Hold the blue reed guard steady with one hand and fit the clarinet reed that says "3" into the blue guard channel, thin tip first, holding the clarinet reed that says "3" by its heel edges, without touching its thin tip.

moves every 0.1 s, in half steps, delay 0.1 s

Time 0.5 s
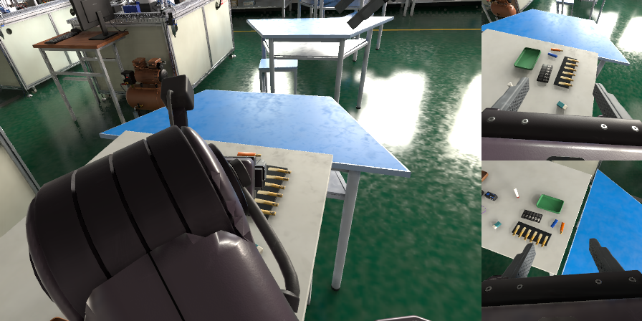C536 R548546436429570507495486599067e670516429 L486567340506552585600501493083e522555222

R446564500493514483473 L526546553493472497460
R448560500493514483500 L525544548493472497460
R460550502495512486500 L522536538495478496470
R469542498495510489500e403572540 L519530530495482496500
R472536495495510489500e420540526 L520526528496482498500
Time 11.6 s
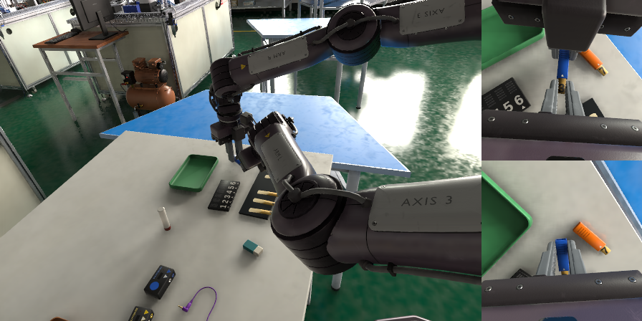C536 R481635437500600500582500557017e550544405 L488634426462577552581501558010e516568312

L495496504
L495496504
hold
hold
L502498496
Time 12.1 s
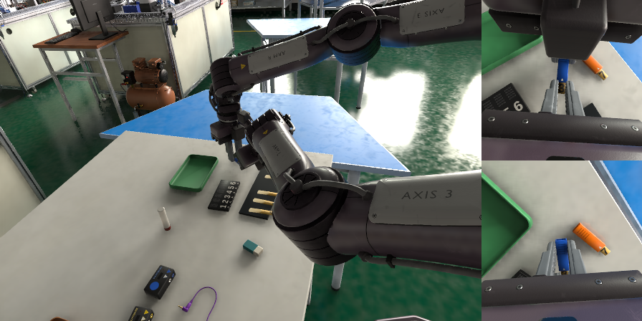C536 R480635437500600500582500557017e550544405 L487634427463577552582501557010e517567314

L503498493
L503498493
hold
hold
R508496497
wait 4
L502498496500500500514
hold
hold
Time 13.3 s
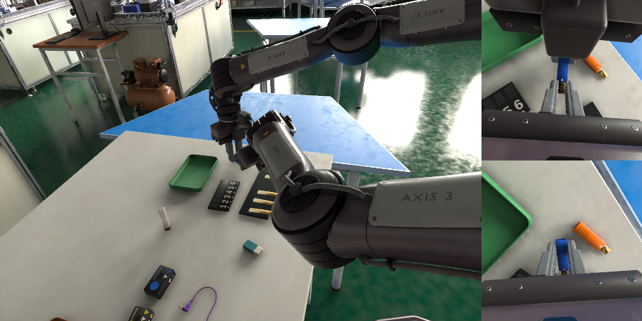C536 R481635437500600500582500557017e550544405 L488634427463577552582501557010e516568313

hold
hold
hold
L506496491
L513494481
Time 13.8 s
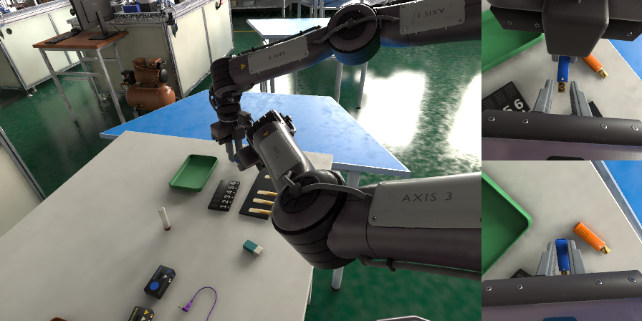C536 R481635437500600500582500557017e550544405 L488634426463577552582501557024e516568312

L521488465
L530482449
L534470434
L537456422e482518427
R506496495500498500500 L538448419
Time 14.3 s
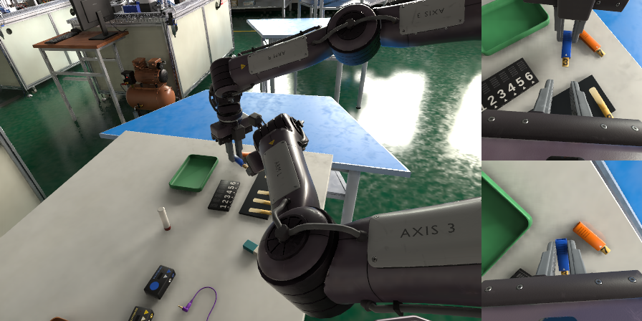C536 R481635437500600500582500557017e550544405 L496627411463577552582501557024e510572296

R506496495500494500500 L536450423
R508498494501488502500 L529458437
R506498495501480502500 L520472459
R506498495500472500500 L511484477
R505500494500468500500
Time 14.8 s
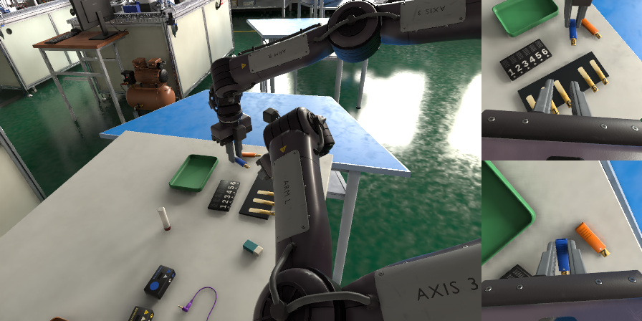C536 R481635436500600500572500569017e550542406 L502618397463577552582501557024e509574285

R504500492500468500500
R505498494500470500500
R505500494500476500500
R505502496500486500500
R506506495500492500500
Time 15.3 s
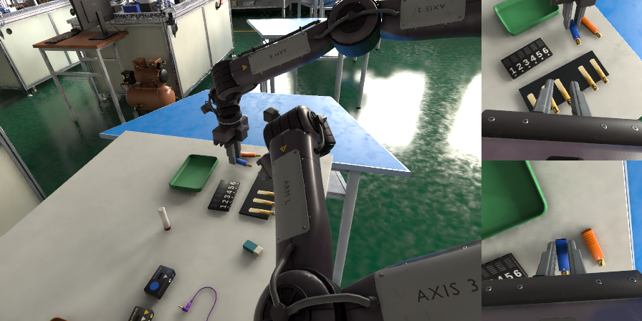C536 R480636435500600500553500585017e550541407 L502618397463577552582501557024e509574285

R506510495
R508508497501500502500
R506502498
hold
R506498495
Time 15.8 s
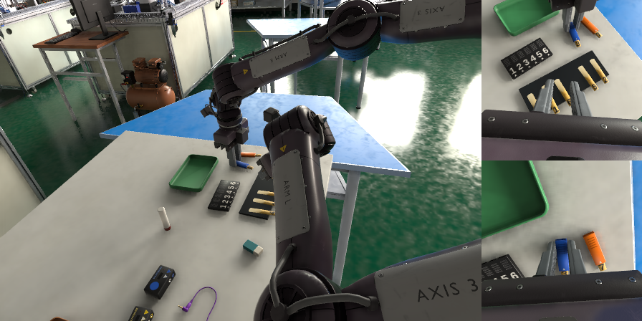C536 R480638435500600500552500585017e550542407 L502618397463577552582501557024e509574285

hold
hold
hold
R509496496
R512496496
R510496497
